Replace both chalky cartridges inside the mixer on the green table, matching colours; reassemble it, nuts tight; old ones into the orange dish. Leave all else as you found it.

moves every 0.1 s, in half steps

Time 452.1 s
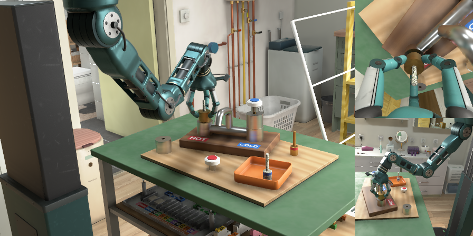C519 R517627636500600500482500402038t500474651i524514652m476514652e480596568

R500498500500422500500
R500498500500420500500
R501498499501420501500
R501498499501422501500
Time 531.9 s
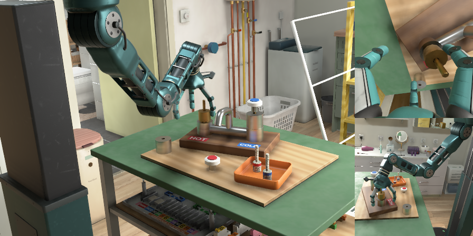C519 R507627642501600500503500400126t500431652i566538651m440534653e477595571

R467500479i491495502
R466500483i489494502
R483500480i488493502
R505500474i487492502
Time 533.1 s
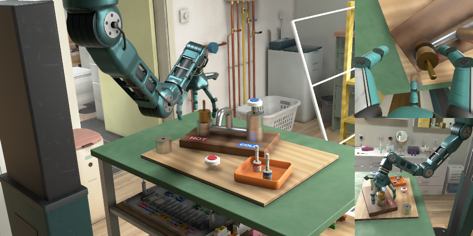C519 R510627640500600500503500400121t500431652i559534652m440534653e479595570

hold
hold
R473500502
R449500501
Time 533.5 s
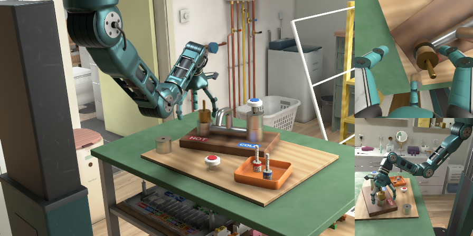C519 R509627640500600500503500400121t500431652i560534652m440534653e478595570

R448500496
R459500493
R466500498i491495503
R466500503i489493503
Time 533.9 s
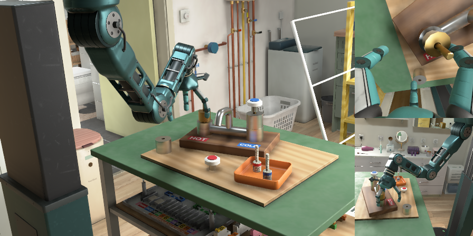C519 R501627638501600500502500400128t500431652i568539650m440534653e474598568

R469500512i487492503
R476500519i487492503
R485500524
R493500524i496498501
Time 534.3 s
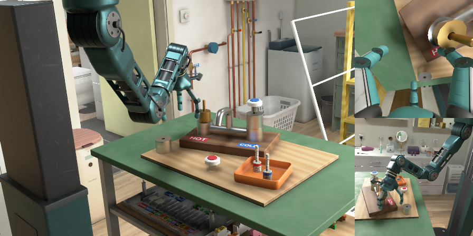C519 R495627641500600500502500400118t500431652i555532653m440534653e471598570

R503500525i502501500
R504500524i504502499
R493500521i506504499
R479502513i507504499
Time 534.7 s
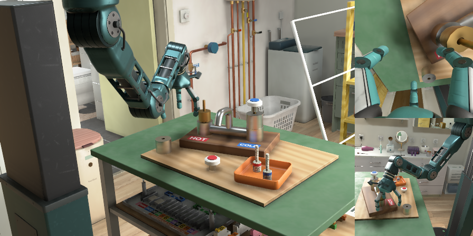C519 R495627646500600500502500400119t500431652i556532653m440534653e471596573

R481502482
R498500451i502501499
R521498439
R542498449
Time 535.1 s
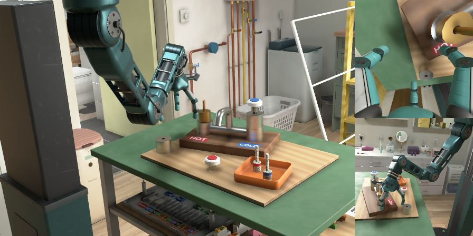C519 R494627639501600500503500400122t500431652i560535652m440534653e470600568

R559500471
R565502494
R561502518
R551500533
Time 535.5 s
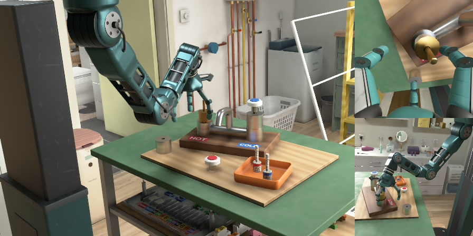C519 R507628636500600500503500400122t500431652i560535652m440534653e477598567

R529498525
R510498510
hold
hold
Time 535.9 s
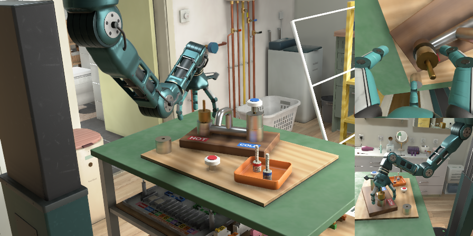C519 R510627640500600500503500400122t500431652i560535652m440534653e479595570

R501500499t500503500i497498500m502499500
R504500499t500506500i495497500m504498500
R504500499t500505500i495497500
R506500497i495497500m504498500
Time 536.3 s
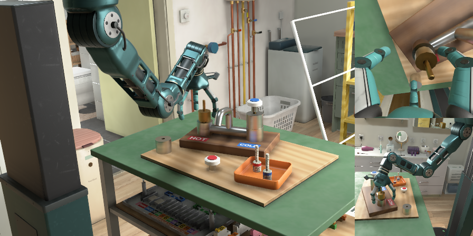C519 R511627640500600500503500400113t500436652i556532652m443533653e479595570

R504500496500496500500t500501500i495497500m504498500
R506498494500492500500t500501500i495497500m504498500
R506498494500484500500t500503500i495497500m504498500
R504500493500478500500t500504500i495497500m504498500
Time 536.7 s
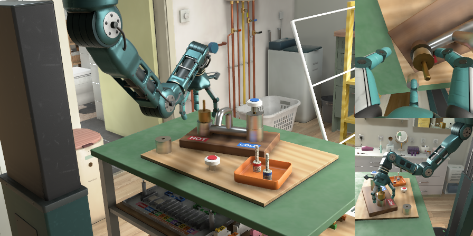C519 R512627638500600500509500400104t500437652i550529652m448530653e481595570

R504500493500474500500t500504500i495497500m504498500
R504500493500474500500t500504500i495497500m504498500
R506500494500474500500t500503500i495497500m504498500
R506500494499474501500t500503500i495497500m504498500
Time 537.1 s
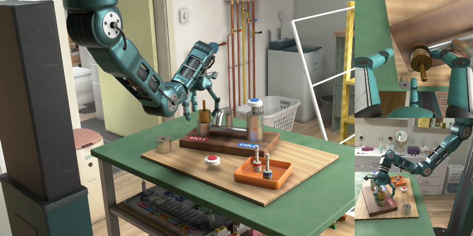C519 R513627637501600500527500404093t500442652i544526652m452528653e483594569

R506500497499474501500t500503500i496497500m504498500
R506500497500474500500t500504500i496498500m504498500
R506500497500474500500t500505500i496498500m504498500
R507500496500474500500t500505500i496498500m504498500
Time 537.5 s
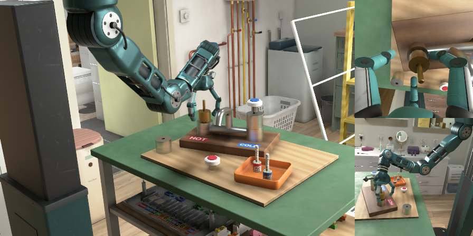C519 R514627636500600500545499411083t500447652i539523652m457525653e485591570

R506500497500474500500t500505500i496498500m504497500
R506500497500474500500t500505500i496498500m504497500
R507500499500474500500t500505500i496498500m504497500
R508498500500474500500t500505500i496498500m504497500
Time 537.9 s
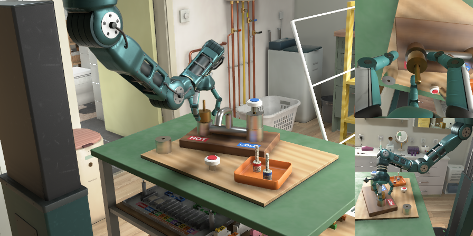C519 R516627636501600500562499421071t500453652i535520652m461522653e488589572

R507498501500476500500t500505500i496498500m504497500
R506500500499476501500t500505500i496498500m504497500
R506500500499474501500t500505500i496498500m505497500
R504500501500474500500t500505500i496498500m505497500
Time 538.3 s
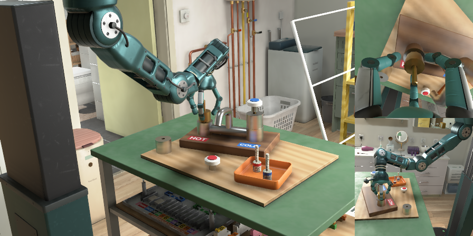C519 R517627636500600499575499434060t500460652i531518652m466519653e491585574

R501500501500474500500t500505500i496498500m505497500
R500500500500474500500t500505500i496498500m505497500
R500500500500474500500t500505500i496498500m505497500
R500500500500474500500t500505500i496498500m505497500
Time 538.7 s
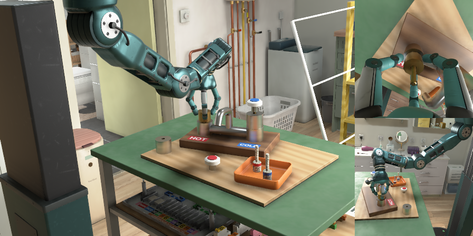C519 R517627636500600500586499450047t500466652i526515652m473516653e492581576

R500500500500478500500t500505500i496498500m505497500
R499498501500482500500t500505500i501500500m505497500
R497500500500488500500t500501500i499500500m502499499
Rt500512496i483490493m517490492
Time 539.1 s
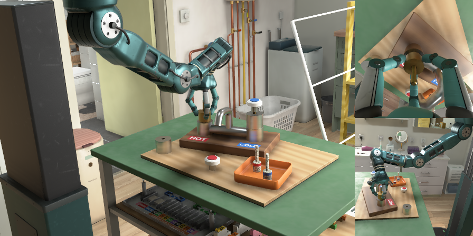C519 R517627636501600500592499462043t500470653i526515653m475515653e493579578

R500500500t500524489i468481481m532482480
Rt500532482i460477470m540477470
hold
Ri461478471
Rt500530484i462478472
hold
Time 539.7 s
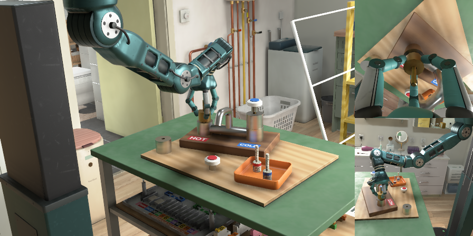C519 R517628636501600500593499462038t500473651i523513652m476514652e493579578

R500496500
hold
R499496499
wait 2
R499494499500516500500
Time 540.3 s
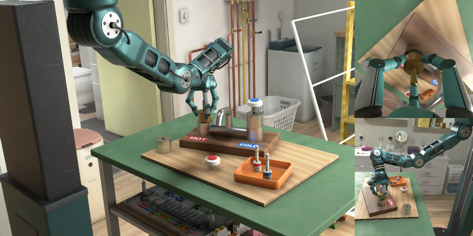C519 R517627636501600500592499461038t500473651i523513652m476514652e493579578

R499496499500532500500
R499496499500540500500
R499494499500540500500
R499496499500540500500
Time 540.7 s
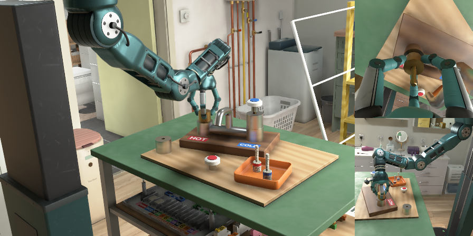C519 R517628636500600499578499437038t500473651i523513652m476514652e491583575

R499496499501538501500
R499494499503530500500i461479472m540478471
R499494499501520499500i461479471m540479471
R499496499500516500500i461479471m540479471
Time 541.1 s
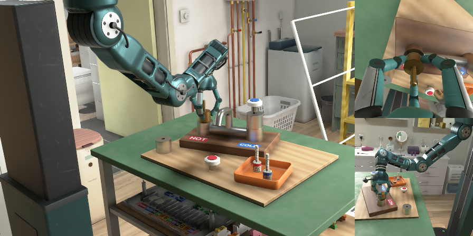C519 R517628636500600500565500424038t500473651i523513652m476514652e489587572

R500494500500516500500i461479471m540479471
R500494500500516500500i461479472m540479471
R499498499500496500500i461479472m540479471
Ri461479472m540479471
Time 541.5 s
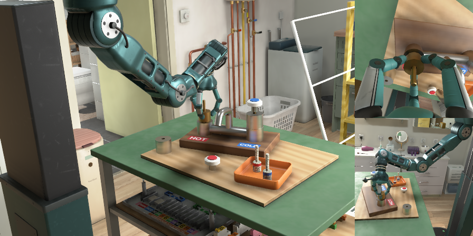C519 R517628636500600500564500423038t500473651i523513652m476514652e489588572

Ri461479471m540479471
Ri461479472m540479472
Ri461479472m540479472
Rt500518492i476487487m525487487
R499500499t500502499i497499499m503499499
Rt500499500i501500500m499500500
R499500499t500499500m499501500
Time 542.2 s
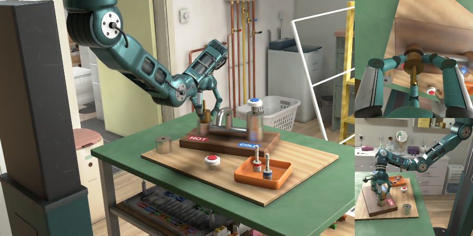C519 R517627636500600500564500423043t500470652i525515652m474515652e489587572

R499498499t500499500i501500500m499501500
Rt500498500i501501500m498501500
R499492499t500492500i507504500m493504500
R499480499t500486501i514508500m488507500
R497464494500502500500t500489500i511507500
